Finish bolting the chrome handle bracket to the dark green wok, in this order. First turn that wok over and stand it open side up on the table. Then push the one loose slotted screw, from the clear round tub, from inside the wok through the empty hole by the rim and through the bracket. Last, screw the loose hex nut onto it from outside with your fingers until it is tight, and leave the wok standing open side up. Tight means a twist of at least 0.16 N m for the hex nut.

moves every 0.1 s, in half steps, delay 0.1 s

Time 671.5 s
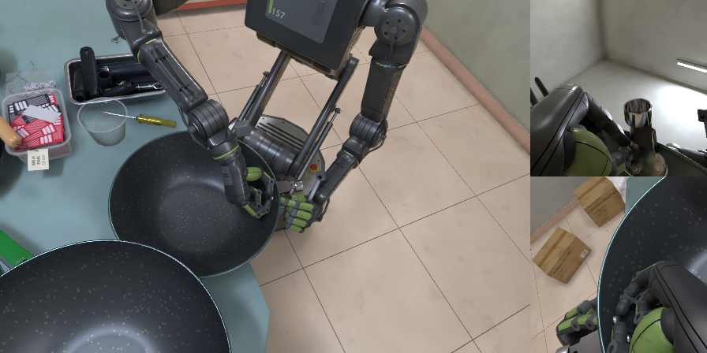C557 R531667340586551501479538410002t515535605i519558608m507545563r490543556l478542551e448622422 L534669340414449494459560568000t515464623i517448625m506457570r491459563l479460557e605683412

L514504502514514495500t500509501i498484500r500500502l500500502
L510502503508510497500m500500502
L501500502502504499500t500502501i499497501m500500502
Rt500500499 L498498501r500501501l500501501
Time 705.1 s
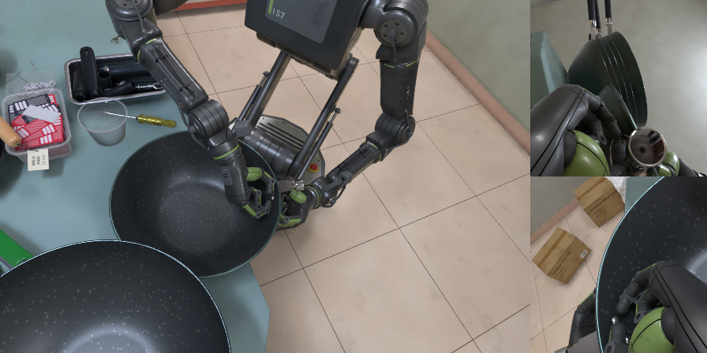C557 R531667340586551501479538410004t516534605i519559609m507545563r490543556l478542551e448622422 L529668340414449502501503600000t518464605i519443607m506457571r490460563l479460557e623678413

L498498501m500500497r500500497l500500498
R501500502t500502500 L497496500m500500497r500500497l500500498
R502500503 L496496501m500500497l500499498
L494496502m500500497r500499497l500499498
R504500502 L494494502
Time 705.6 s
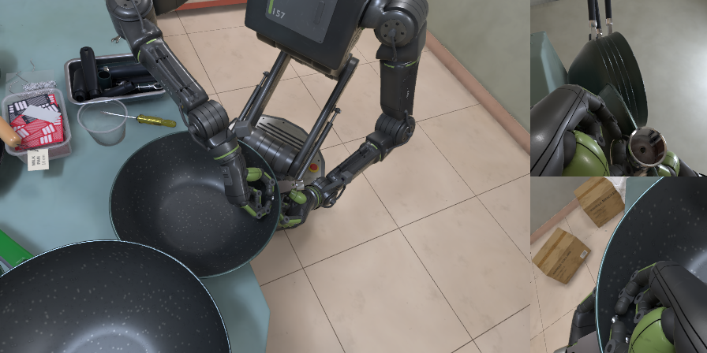C557 R531667340586551501478538410002t517535605i520559608m507545563r490543556l478542551e448622422 L529668340414449502500503600000t518464606i519443607m507457566r490460559l479460554e623678412

L494494502m500499498l500499498
R505500504i499500501
Lr500499499
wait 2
R505502504t502499501i500495500m500498512r500497510l501497509 Lm500499499r499499499
R508504504
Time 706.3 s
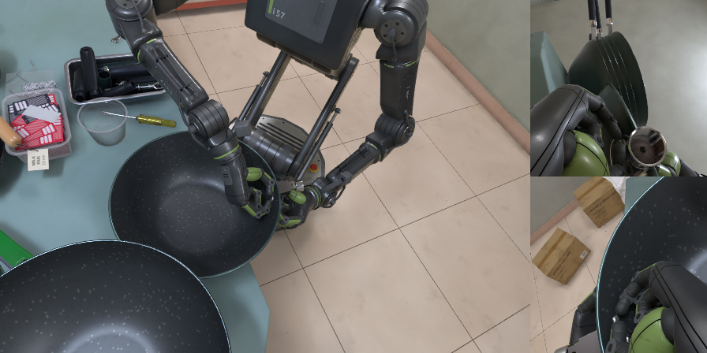C557 R531667340586551501478538410001t516536605i519558608m507545563r490543556l478542551e448622422 L529668340414449502500503600000t518464606i519443606m507456564r490458556l478458551e622678412

Rt501499501i500495500r500499508
R510504507t501504499i500497498m500501502l500501501
Rt502511496i502491494m500500497r500501498l501501498
Rt503517491i503485489r500500497 L494494502
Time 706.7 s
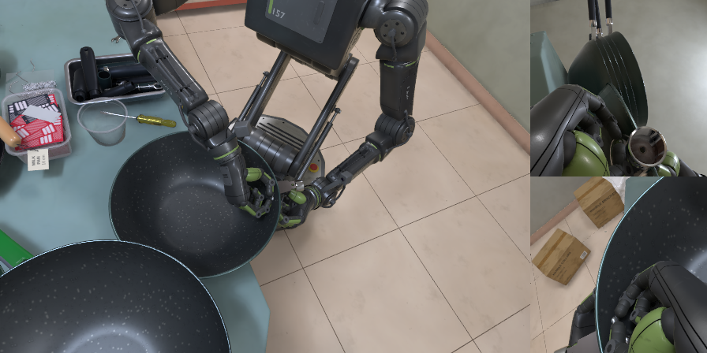C557 R531667340586551500478538410000t517535605i519556608m507543574r490540566l479539560e448622422 L529668340414449502500503600000t518464605i519443606m507455563r490457556l478458551e622678412

Rt503518490i503483488m500500497r500500497l501500497
Rm500500497r500500497
Rm500500497r500500497l500500498 L492494503t500492497i501507498m500500501r500500501
Rm500500497r500500497l500500498 L490492503t501485492i502513493m500501502l501501501
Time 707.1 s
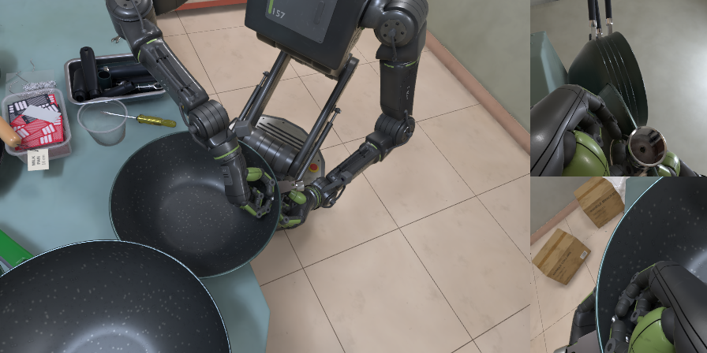C557 R531667340586551500478538410000t517536605i519557608m507543570r490540562l479539556e448622422 L529668340414449502500503600000t518464605i519443606m507455563r489457556l478458551e622678412

L487488502t502478486i504520487
Rm500500497r500501497l500501498 L487488502489496498500t502477485i504520486m500501500
L488486501479490498500m500500499r500499499l500499499
Rm500500497r500501497l500501498 L488488501473488498500
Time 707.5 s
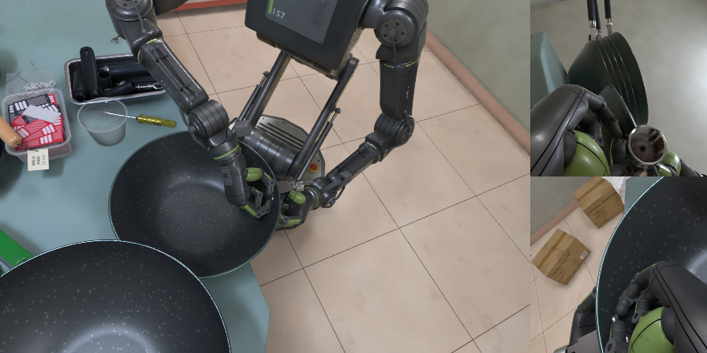C557 R531667340586551500478538410000t517536605i519557608m507543567r490540559l479540554e447622422 L529668340413450502499506600000t518464605i519443607m507456564r490458557l478459552e622678412

L490488503473488498500m500499499
R512504506 L490488503473488498500
Rm500501499r500501499l500501499 L490486503476490498500
L490486503483494498500
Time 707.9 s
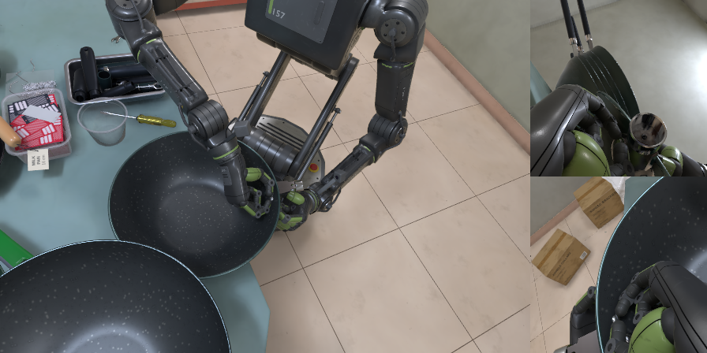C557 R531667340586551500478538410000t517536605i519557608m507543564r490541557l478541552e447622422 L529668339412452503490524597000t520464606i519443607m507455563r490457556l478458551e617680412

L489486506
hold
hold
L490486503487496502500
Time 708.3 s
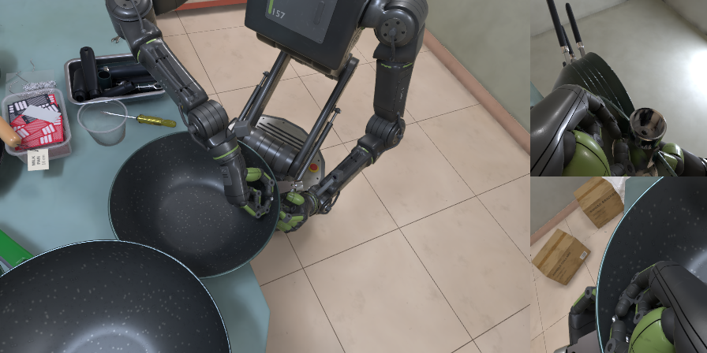C557 R531667340586551500478538410000t517536605i519557608m507544563r490542556l478542551e447622422 L529668339412454503488530595000t520464606i519443607m507455563r490457556l478458551e616680412

L490486503477492502500
L490486503481492502500
hold
hold
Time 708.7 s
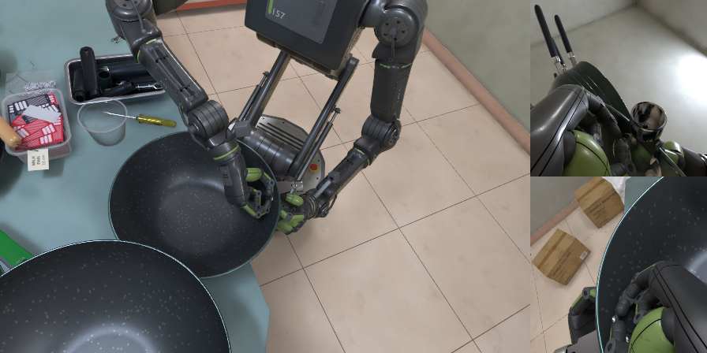C557 R531667340586551500478538410000t517536605i519557608m507544563r490542556l478542551e447622422 L529668339412453503483538591000t521464606i519443607m507455563r490457556l478458551e613681411

R510504507513504500500
R510504507524512502500
R512504506530516503500e517476482
R512504506527514502500e520478480
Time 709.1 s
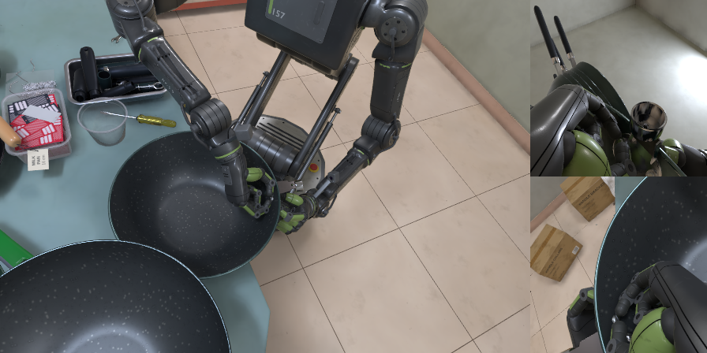C557 R531667340586551500472547416000t516536605i519557608m507544563r490542556l478542551e448620421 L529668339412453503483538591000t521464606i519443607m507455563r490457556l478458551e613681411

R512504506518508501500e516486485
R510506507
hold
hold
R510506507514506502500
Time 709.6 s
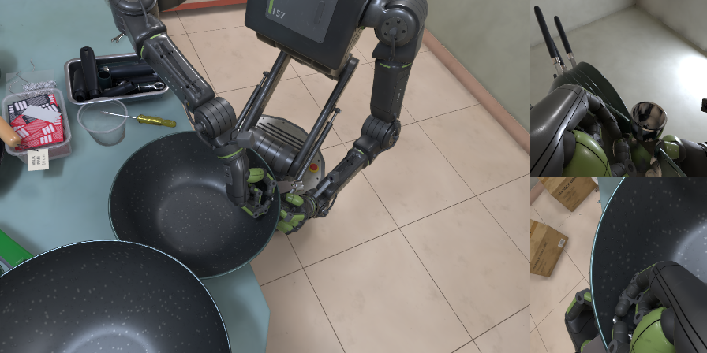C557 R531667340586552501467555423000t515536605i519557608m507544563r490542556l478542551e450617419 L529668339412453503483538591000t521464606i519443607m507455563r490457556l478458551e613681411

R510506507527514502500 Lt498477484i505521485
R512504506532518503500
R512504506531516501500
R512504506520510500500
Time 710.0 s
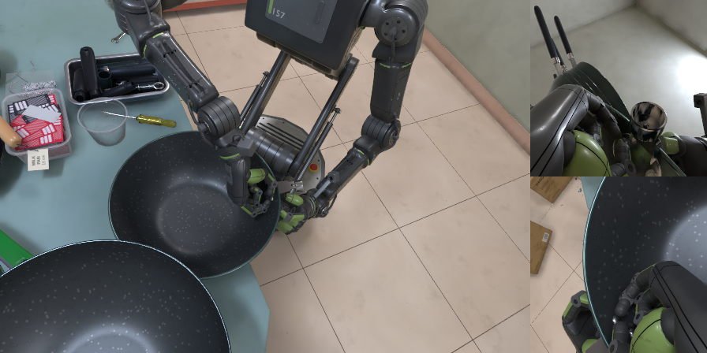C557 R531667340585553501460566436000t514536605i519556608m507544563r490542556l478542551e453614416 L529668339412453503483538591000t521464606i519443607m507455563r490457556l478458551e613681411

hold
hold
L492486506
R509504506 L495488506
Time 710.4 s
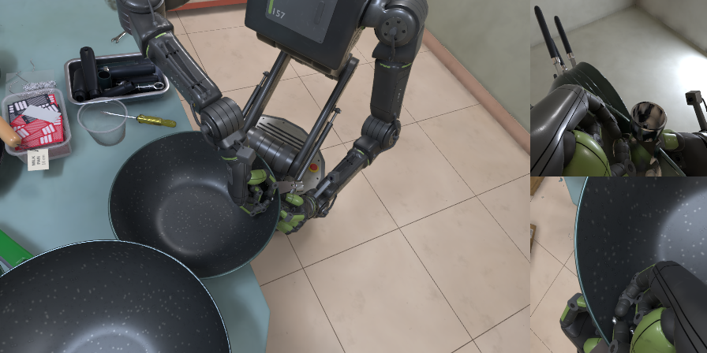C557 R531667340585552501457571444000t514536605i519556608m507544563r490542556l478542551e454613415 L529668339412453503483538591000t521464606i519443607m507455563r490457556l478458551e613681411

L496490505
R506502505 L498492504
Rt507518491m500501499r499501499
R505502504
L495492504
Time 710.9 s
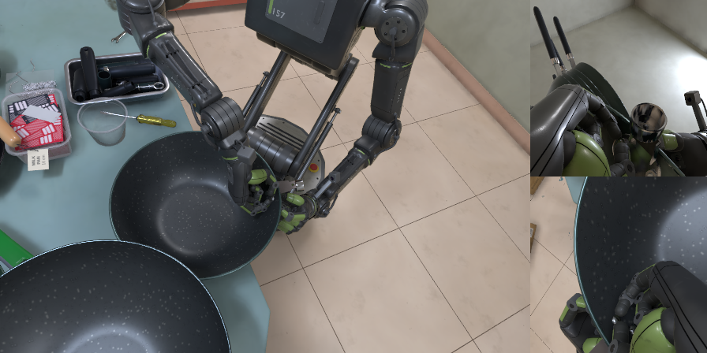C557 R531667341585552502458571444000t514536605i519556608m507545563r490543556l478542551e454613415 L529668339412453504483539591000t520464606i519443607m507455563r490457556l478458551e613681411

hold
Rt507516492i503484490
Rt506512495i502488493l500500499
Rt505508497i501491495
Rt505506498i501494497
R507502502t505505499i501495498
Rt504504499i501496498l501500501
Rt503503500i500497499m500499501r500500501
Rt502502500i500498499m500499503r500499502l501499502
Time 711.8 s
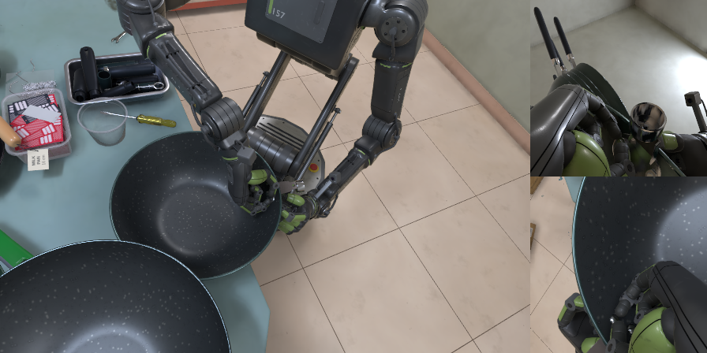C557 R531667341585552502458571444000t516535605i519556608m507545562r490543555l478542551e454614415 L530668339412453504483539591000t520464606i519443607m507455563r490457556l478458551e614681411

Rm500499504r500499503l501499502 Lt498477484i505522484
Rt502501500r500499503l501499503
Ri500499499m500500503r500499503
Lt499483488i504517488
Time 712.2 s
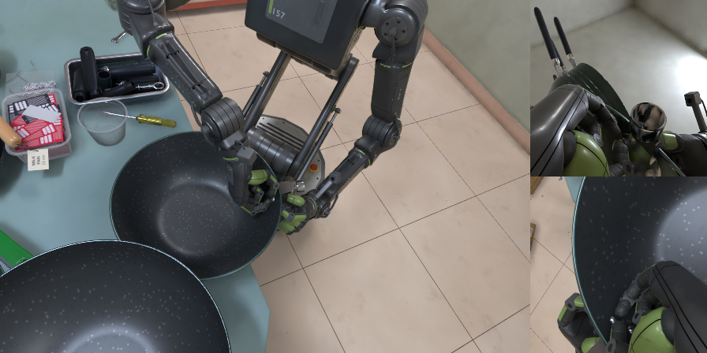C557 R532667341585552502458571444000t516535605i519556608m507544566r490542559l479541554e455614415 L530668339412453504483539591000t518464606i518443607m507455563r490457556l478458551e614681411

R502500503t501500500i500499500m500500499r500500499l500500499 L495494506t501494497i501507497
R500498503t500499500i500501500 L499494506t502501500i500499500
Rt500498500 L501496504t502504500i499497500
R498496501 L502498506
R497496502t500501500i499503500m500500502r500500502l500500501 L502498503i500497500m500500501r500501501l500500501
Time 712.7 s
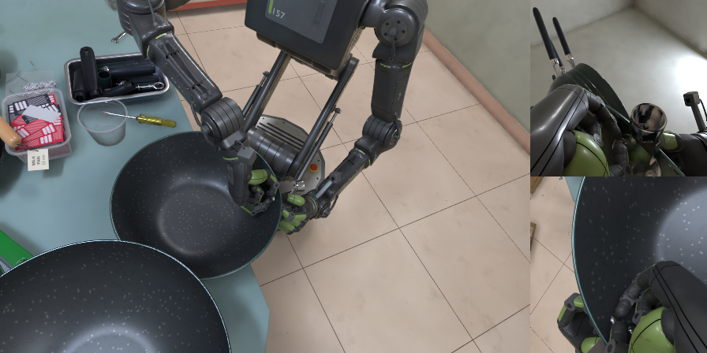C557 R532667341585552502458571444001t516534605i519557608m507544566r490541559l478540553e455614415 L530668339412453504483539590002t518465606i518442607m507455563r490457556l478458551e614681411

Rt500501501m500500503 Lt500501500m500501505r500502503l501502503
Rt501501501i500502500m500499505r500498503l501498503 Lt499500500m500500506r500501503l501503504
Rm500500505r500498503l501498503 Lm500500506r500501506l500501503
Rm500499503r500499503l501499503 Lm500500505r500501505l500500502
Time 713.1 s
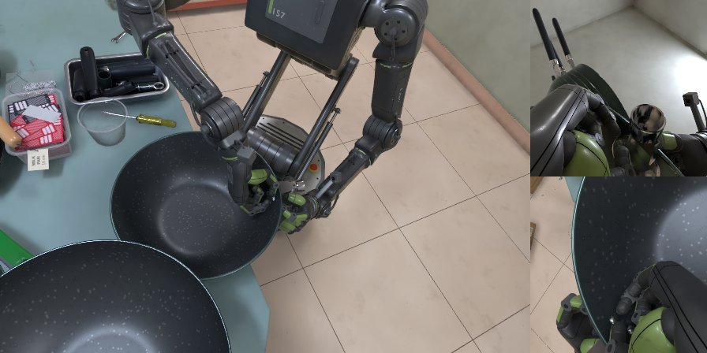C557 R531667341585552502458571444002t517535606i518560608m507544569r490541561l478540555e454614415 L530668339412453504483540590005t519468606i518439607m507456567r490459559l478460554e614681411

Rm500500502 Lm500501505r500500504l500500502
Rm499500502r500500502l500500502 Lr500500502
Rr500500502 Lr500500502l500500502
L500498503497500500500
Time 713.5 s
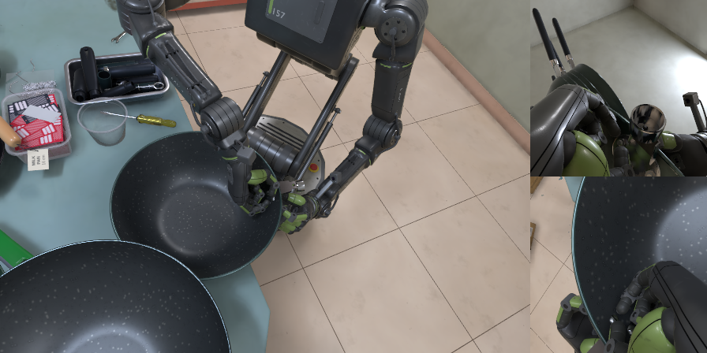C557 R531667341585552502458571444002t517535606i518560608m506543573r490540564l479539558e454614415 L530668339412453504483540590005t518467606i518439607m507456573r490459564l478460556e614681411

R498498501492494499500l500501501 L500498503489494498500l501500502
R498498501484490499500 L500498503478486497500r500500501
R498498501482490499500 L501498502473484498500
R498498501479488498500 L501496502470484497500l500501501
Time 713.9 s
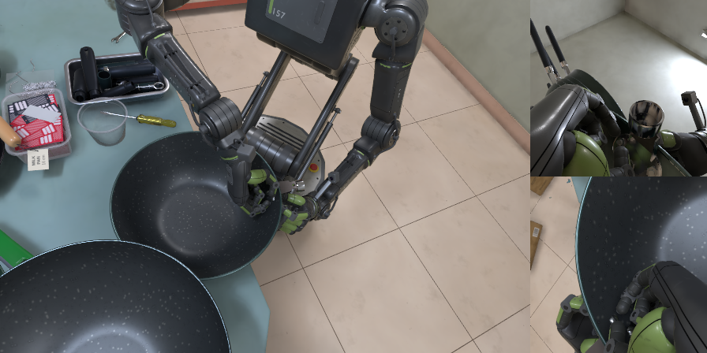C557 R531667341585552502460568438002t517535606i518560608m506543574r490540566l478539559e453615416 L530668340411454504479547585005t518467606i518439607m507456574r490459566l479460558e612681411

R500498503479488498500 L501496502470484497500
R501498502480490497500 L500496503472484499500
R500498500482488499500 L500496503472482499500
R500498500482488499500 L500496500473482498500
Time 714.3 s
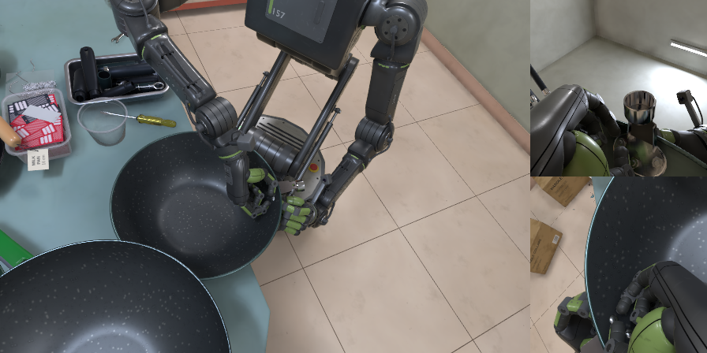C557 R531667341586552502467558425002t517535606i518560608m506543574r490540566l478539559e451617418 L531668340410456502470565570005t518467606i518439607m507456574r490459566l478461559e607681408

R501498502480490497500 L500498503473484498500
R501498502479490498500t500500501e490510510 L500496503470484497500
R501498502479488498500 L500496503470484497500
R501498502482488499500 L500496500476486498500
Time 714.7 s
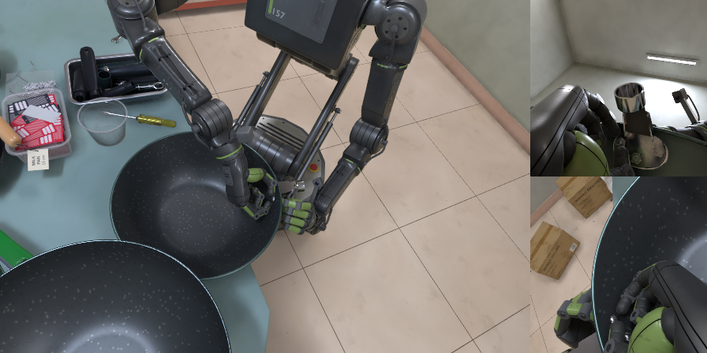C557 R531667340586551501474545415002t517535606i518560608m506543574r490540566l478539559e449620420 L531668339409458500463579549005t518467606i518439607m507456574r490459566l478461559e603681405

L500498500484492499500
L500496503
hold
Rt500499500
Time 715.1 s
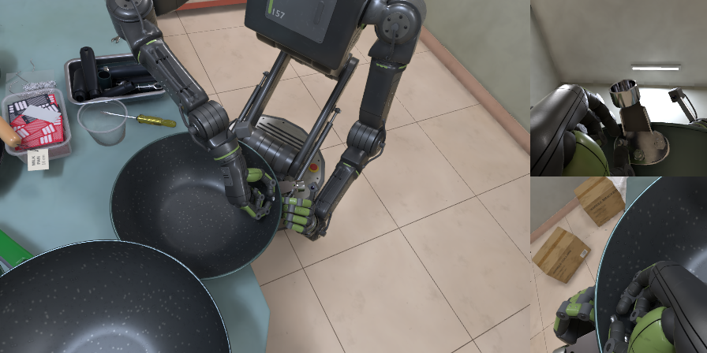C557 R531667340586551502479538410001t518535606i518560608m506543574r490540566l478539559e448622421 L531668339409458499461584537005t518467606i518439607m507456574r490459566l478461559e601681402

hold
hold
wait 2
Rt500499501
hold
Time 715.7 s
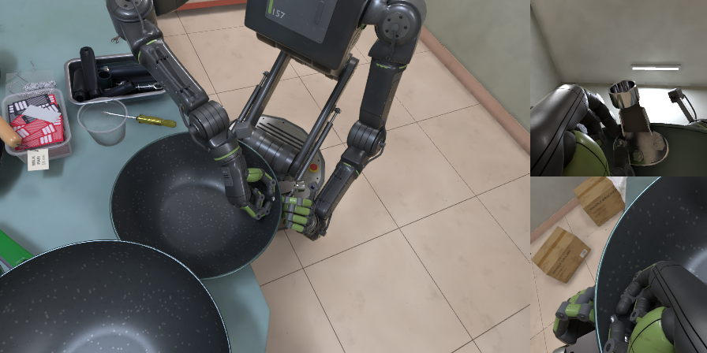C557 R531667340586551502479539410002t518535606i518560608m506543574r490540566l478539559e448622421 L531668339409458499461584537005t518467606i518439607m507456574r490459566l478461559e601681403

hold
hold
hold
hold
hold
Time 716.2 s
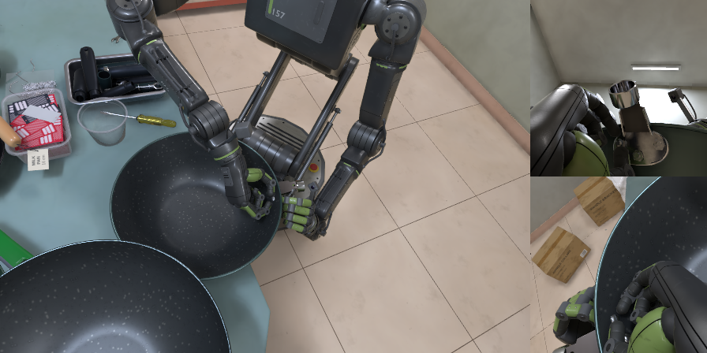C557 R531667340586551502479539410002t518535606i518560608m506543574r490540566l478539559e448622421 L531668339409458499461584537005t518467606i518439607m507456574r490459566l478461559e601681403

hold
hold
hold
Rt500498501
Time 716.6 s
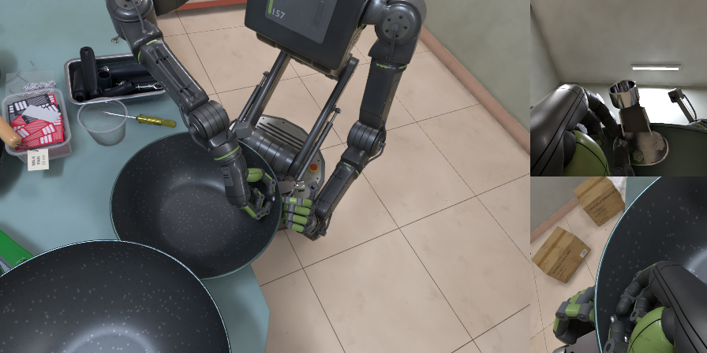C557 R531667340586551502479539410002t518535606i518560608m506543574r490540566l478539559e448622421 L531668339409458499461584537005t518467606i518439607m507456574r490459566l478461559e601681403

hold
hold
hold
Rt499498502
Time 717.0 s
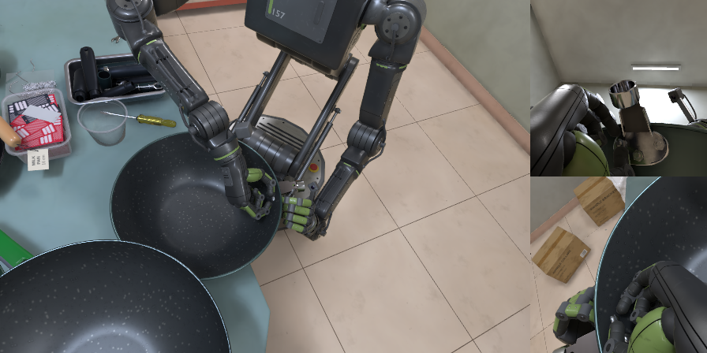C557 R531667340586551502479539410002t518535606i518560608m506543574r490540566l478539559e448622421 L531668339409458499461584537005t518467606i518439607m507456574r490459566l478461559e601681403

hold
R500498503 Lt499495500i500504500
hold
R498496501 Lt500496500i500504500
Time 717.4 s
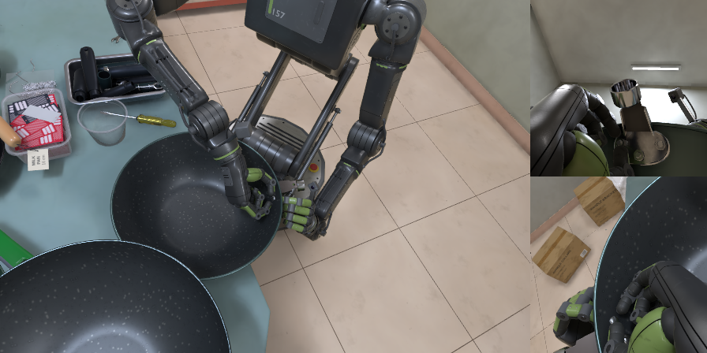C557 R531667340586551502479539410003t517534607i518560608m506543574r490540566l478539559e448622421 L531668339409458499461584537001t517465606i518441608m507456574r490459566l478461559e601681403

L498498501t500502500i500504500
R502496499t500500499 Li500500501
Rt501501499 L496496501t500500499i500502499r500500499
R504498502 Lt501497498i501503498m500500497r500500497l501499498
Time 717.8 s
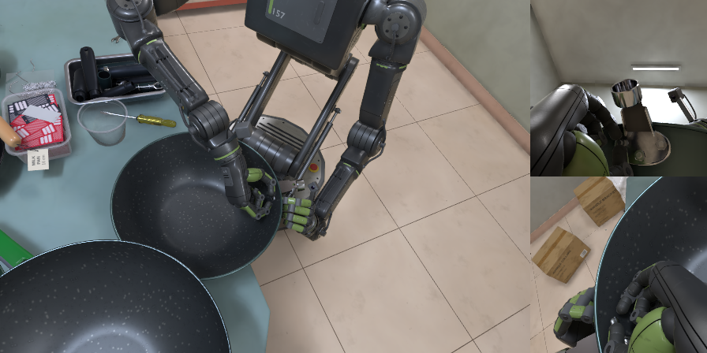C557 R531667340586551502479539410003t517533607i518560608m506543574r490540566l478539559e448622421 L531668339409458499461584537001t517466606i518443608m507456574r490459566l478461559e601681402

R504500502 L494496502
R504500502t501502499 L494496502t501497499i501504499m500500497r500500497l501500497
Lt500496498i500505498m500500497r500500497l500500498
Rt501502500 Lt500495498m500500497l500500498
R504500502 Li501506498m500500497r500500497l500499498
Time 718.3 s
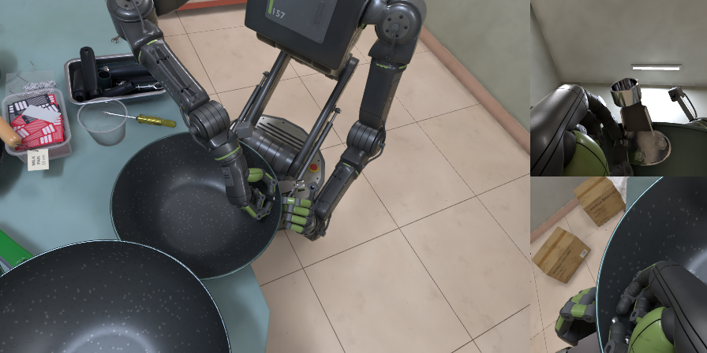C557 R532667340586551502479539410002t517534606i518560608m506543574r490540566l478539559e448622421 L530667339409458499461584537000t518465606i519444607m507456570r490459562l479461556e600681402

Lt501494498m500500497l501499498
Lt501493497i501507497m500500497r500499497l500499498
Rt502501501 Li501507496
L495494504t501492496i501508496m500499500r500499499
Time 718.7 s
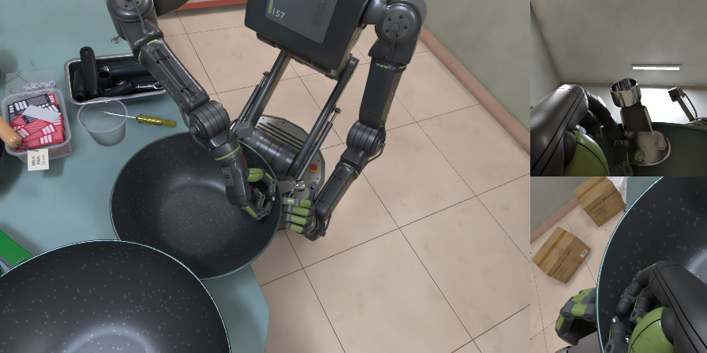C557 R532667340586551502479539410002t517535606i518560608m506543574r490540566l478539559e448622421 L530667339409458499460584537000t517464606i519444608m507456566r490459559l479460554e600681402

Rt502501501 Lm500500501r500499501
L495494504503502500500t501491495i502509495
L495494504513508500500t501490495i502510495
Rt502501500 L494494505523512500500
L494496505527514502500t502489494i502511494r500500499
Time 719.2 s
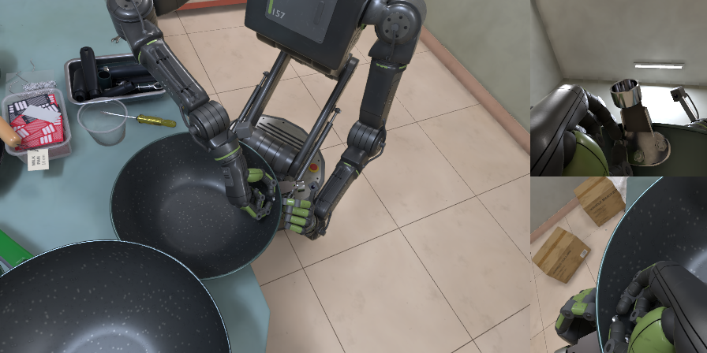C557 R532667340586551502479539410002t517535606i518560608m506543574r490540566l478539559e448622421 L530667339409458499462582542000t517465606i519444607m507456566r490458559l478459553e601681403

L494496505524514502500
L494496505514510502500t503488493i502512493m500499499
R504500502
L494494505t503487493i501513493r500500499l500499499
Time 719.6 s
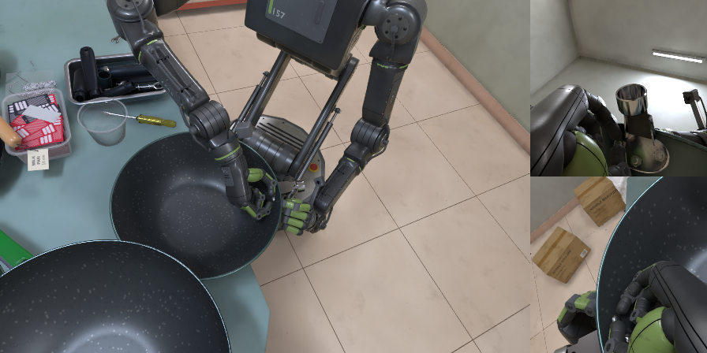C557 R532667340586551502479539410002t518535606i518560608m506543574r490540566l478539559e448622421 L530667339410457500465574558000t516464606i520444607m507456566r490458558l478459553e604682406

Lt503486492i500513492m500500499
hold
Rt501501500 Lt504485491i501514491m500500499r499499499
hold
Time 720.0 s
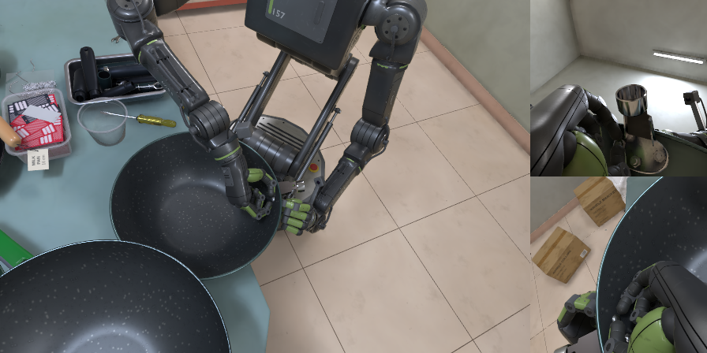C557 R532667340586551501479539410001t518535605i518560608m506543574r490540566l478539559e448622421 L530667339410457500465573558000t515465606i519444608m507455565r490458558l478458552e604682406

L494496505502502499500t505483491i503515491m500500499r500499499l500500499
L495496504513508500500
L494496502523514500500
L494496502528516501500
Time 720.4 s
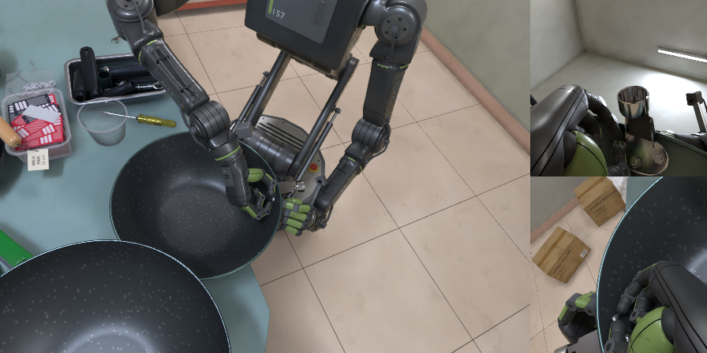C557 R532667340586551502479539410001t518535605i518560608m506543574r490540566l478539559e448622421 L530667339410457501467570564000t515464606i519444608m507455563r490457557l478458551e605682407

L494496505526516501500
Rt501500501 L494494505514510502500
Ri500499501
Lt507483489i503515490m500500499r500500499
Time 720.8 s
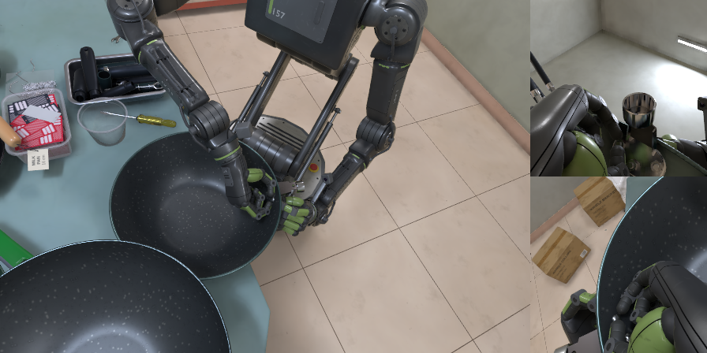C557 R531667340586551501479539410001t518536605i518560608m506543574r490540566l478539559e448622421 L530668339410456502473559576000t514465606i519444608m507455563r490457557l478458551e609681409

Rt501499501 L495494504
Ri499500500 Lt508480487i504518488
Ri499500500 Lt508477485i505520486
L495492504t507477484
L492490503t507476483i505520485
L492490503503502500500i505521485
Rt500500501 L492490503511506502500
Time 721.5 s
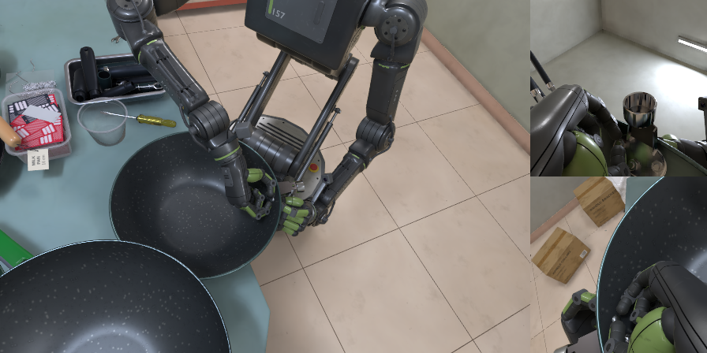C557 R531667340586551501478538410001t518535605i518559608m506543574r490540566l478539559e448622421 L530668338410456502473559576000t515465606i519444608m507455563r490457556l478458551e609681409

L492492503518510501500
L494492505513508500500
hold
Rt501499501
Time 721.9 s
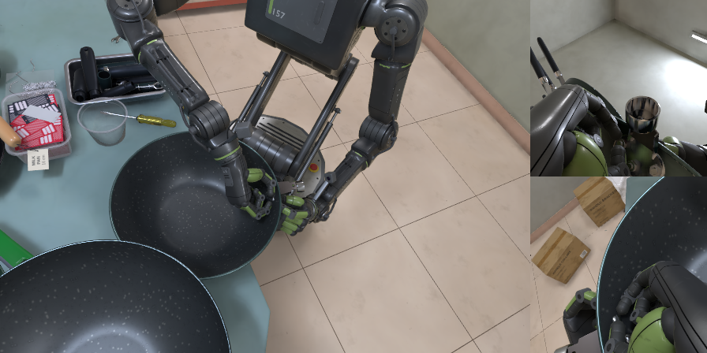C557 R531667340586551501478538410001t517535605i518559608m506543574r490540566l478539559e448622421 L530668339410455502477552582000t515465607i519444608m507455563r490457556l478458551e611681410

hold
Lt506482489i503515491
R502500503 L497490502t502494498i501505498
R501498504i499501500 L500492503t500501500i500499500
R500498503 L501494502t500504500i499497500
R497496502 L504496502i499496500
Ri500499500
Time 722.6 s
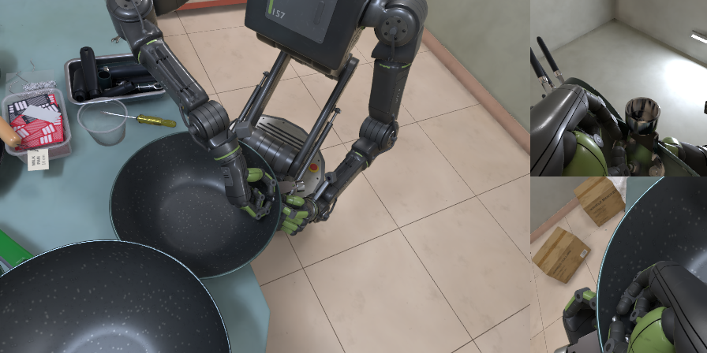C557 R531667340586551502479539410002t518535606i518560608m506543574r490540566l478539559e448622421 L530667339411455503477552582002t515466607i519443607m507455563r490457556l478458551e611681410

R497496502 Lt501500500i500498500m500501503r500501502l500501501
Rt499500500 Lm500501506r500500504l500500503
Lt502499500i500499500m500500507r500501503l500501503
Lm500500506r500502506l501502505
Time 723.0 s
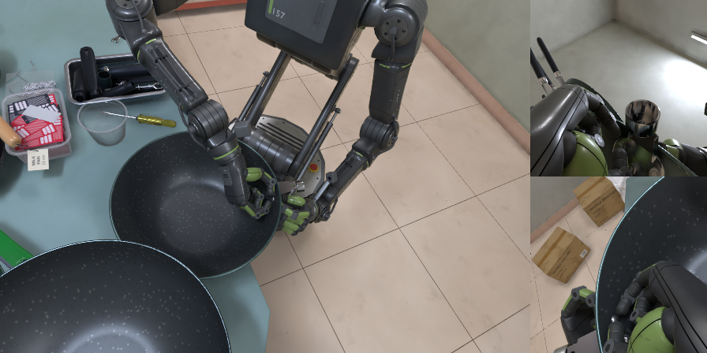C557 R531666340586551502479539410002t518534606i518559608m506543574r490540566l478539559e448622422 L530667339411455503477552582005t516468607i518440608m507456566r490458558l478459552e612681410

Lt501499500m499500505l501501503
L501498502503502500500m499500504r499500503l500499503
L500500503512506503500r500500502l500500502
L500500503522512503500r500500502
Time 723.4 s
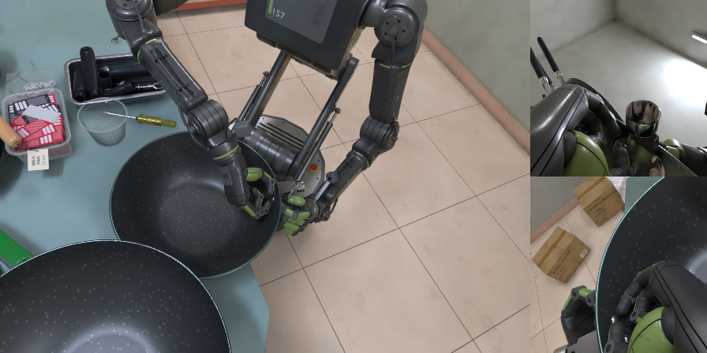C557 R531666340586551502479539410002t517534606i518559608m506543574r490540566l478539559e448622422 L531667339411455503477551583005t517468607i518439608m506457573r490459564l478460557e612681410

L500500503527514502500
R501498502 L500500503527514502500l501500501e518498514
L498500504527514502500l501500501
L498500504527514502500
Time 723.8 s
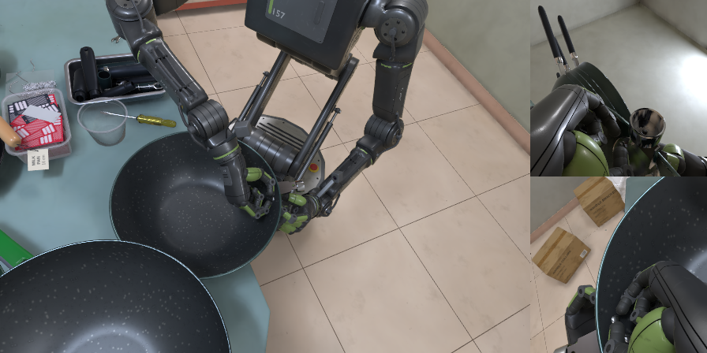C557 R531666340586551501479539410002t517534606i518559608m506543574r490540566l478539559e448622422 L531668339412453503485534593004t517467607i518439608m506456574r490459565l478461559e615680412

L498500504528516501500
L499500506528516501500
L499498506527514502500
L498498504524512502500
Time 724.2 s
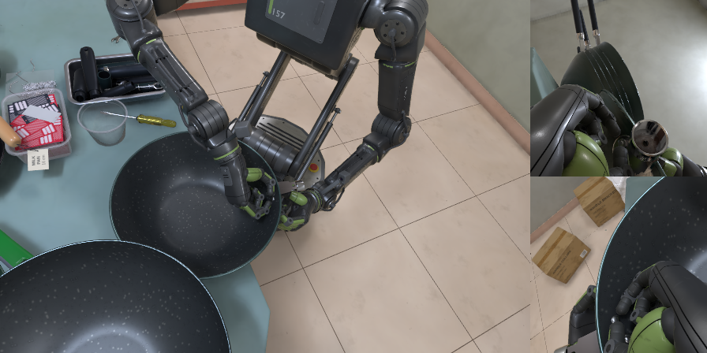C557 R531666340586551502479539410002t517534606i518559608m506543574r490540566l478539559e448622422 L530668339413451503496513599004t517467607i518439608m506456574r490459566l479461559e621679413

R500498503 L498498504514506502500
hold
L498496501500500500500
hold
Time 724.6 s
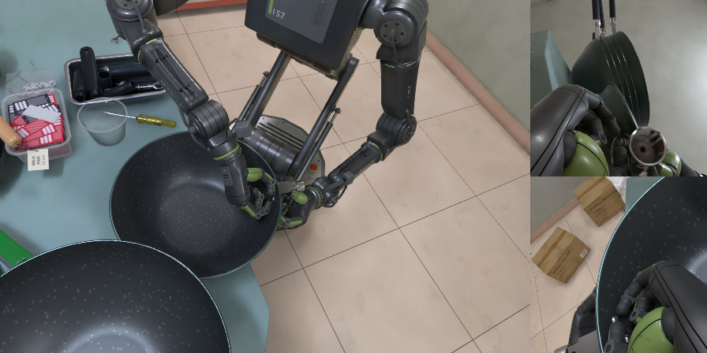C557 R531666340586551502479539410002t517534606i518559608m506543574r490540566l478539559e448622422 L530668340414449501501501600004t517467607i518439608m506456574r490459566l479461559e624678413

Lt500496500i500505500
R501498502 L498498501
Lt500496500i500505500
R502500503 L496496501i501505500
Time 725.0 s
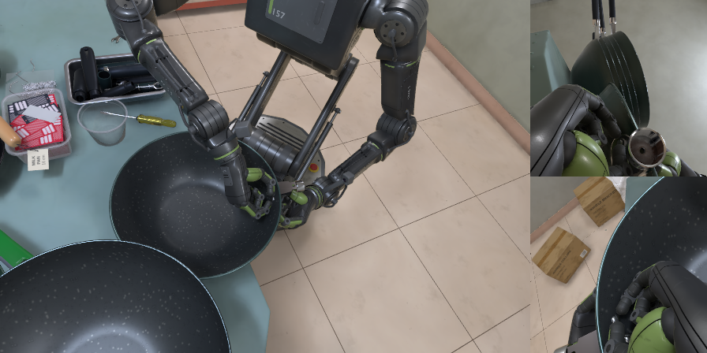C557 R531666340586551501479539410002t517534606i518559608m506543574r490540566l478539559e448622421 L530668339414450502501501600000t517464607i518442608m506456574r490459566l479461559e623678413

Lt500502499i500501499
R502500503 L494494499t501500498i501503498
R502502503t500500501 L493494500t501497497i501504497m500500497r500500497l500500497
R505502504 L494494502t501497499i500503499
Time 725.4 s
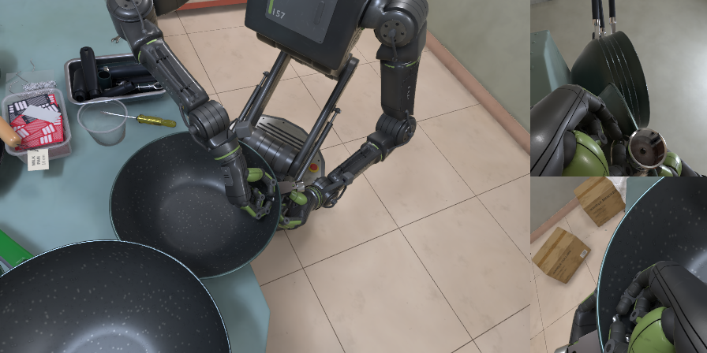C557 R531667340586551501479539410002t517535606i518559608m506543574r490540566l478539559e448622421 L529668339414450502501501600000t517465606i519444607m506456574r490459566l479461559e623678412

L494492502i500502499m500500497r500500497
Lm500500497r500500497l500499498
Rt500499502i500501500 L494494502t501498499m500500497
hold
hold
